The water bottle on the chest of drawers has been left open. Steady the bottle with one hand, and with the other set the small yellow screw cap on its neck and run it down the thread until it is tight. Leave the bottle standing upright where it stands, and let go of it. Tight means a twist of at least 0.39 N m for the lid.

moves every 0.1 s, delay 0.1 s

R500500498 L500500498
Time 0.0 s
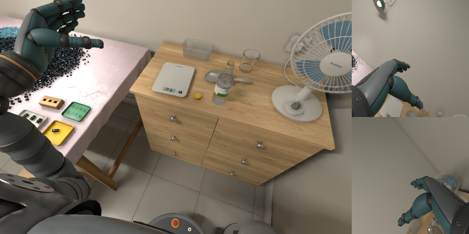C557 R548507322469508595594488532096t515488623i521606624m504606625r487607622l472604602e597519242 L452543336585507552548528417096t515512623i521394624m504394625r487393622l472396602e435610268

R500503498 L500502498
R500509498e500510501 L500509499e501509500
R501517499e500518500 L500517499e501518501
R501521499e500522500 L500521499e500521501
R500518499e500520500 L500518499e499519502
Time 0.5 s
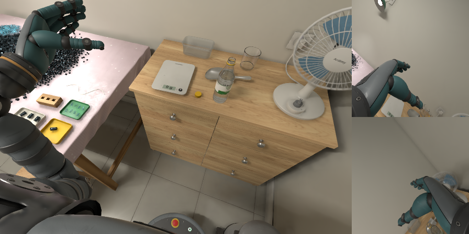C557 R548508322469509595594488532096t515488623i521606624m504606625r487607622l472604602e597518242 L452544336585507552548528417096t515512623i521394624m504394625r487393622l472396602e435609268

R500511498e499514500 L500511498e498513503
R500503498
hold
hold
hold
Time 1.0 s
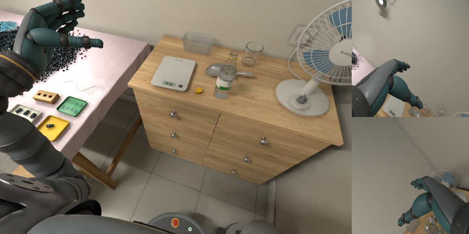C557 R548507322469508595594488532096t515488623i521606624m504606625r487607622l472604602e597519242 L452543336585507552548528417096t515512623i521394624m504394625r487393622l472396602e435609269

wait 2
Li501500500m501500500r500516501l500505502
Li502500500r500543492l502529507
Li502500500m502500500r502561465l506557491
Lr503547448l507557463
Lr502521459l504531455
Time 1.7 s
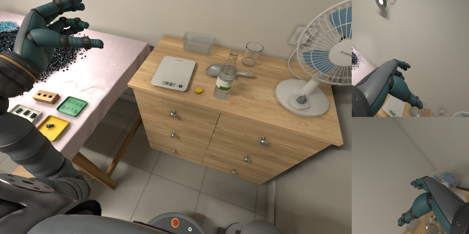C557 R548507322469509595594488532096t515488623i521606624m504606625r487607622l472604602e597519242 L452543336585507552548528417096t515512623i523395624m505394625r488440610l474430608e435610268

Ll501507468
Ll500500490
Rt500501501i500499501m500498500r500498500l500499501 L501500499t500499500i500505501m500502500r500499496l501500495
R503507501500499500500t500505501i500495501m500495500r500495500l500497502 L508505504500502504500t500493501i500510501m500507500
R506516505499497499500i500494501m500495500r500495500 L517511510499504510500t500489501i501514501m500512500l500499498
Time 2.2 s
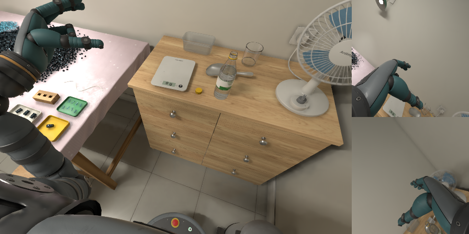C557 R548507322469509595594488532096t515488623i521605624m504606625r487606622l472604602e597519242 L452543336585507552548528417096t515512623i523396625m506394625r490461569l479462562e435610268

R510525508499495499500t500504501m500495500r500496500l500497501 L525516515498506514500t500485501i501512500m500512500
R512530510499494499500t500507501i500497500m500499500l500498501 L529519518498507516500t500487500i500511500m500512500
R513533512498493498500t500502500i500499500m500499500 L530521519498507516500t500488500i500511500m500512500
R513535512498492498500i500501500m500499500 L529521518498507516500t500493500i500505500m500512500
R511531510498494499500 L525518514499506514500t500494500i500504500m500505500
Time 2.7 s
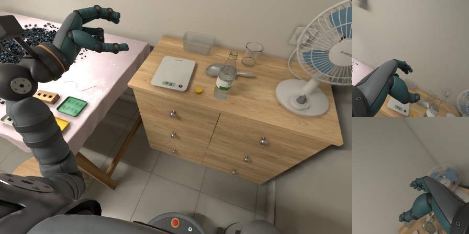C557 R553521327460512591590487541087t515497625i521598625m504600625r488600622l472600605e603530238 L465554345586531541530535411063t515493624i524416626m506413625r490460566l478461559e432607272

R508524507499496499500 L519515511499504511500t500496500i500503500m500505500
R505520506499496499500t500499500e504518497 L516513509499504510500t500496500
R504519506499495499500e504530499 L514511508499504509500t500497500
R501515505499496499500e501543505 L512509506499503507500t500501500e499497507
R504511503e498549507 L509507505500502505500t500499500e503498507
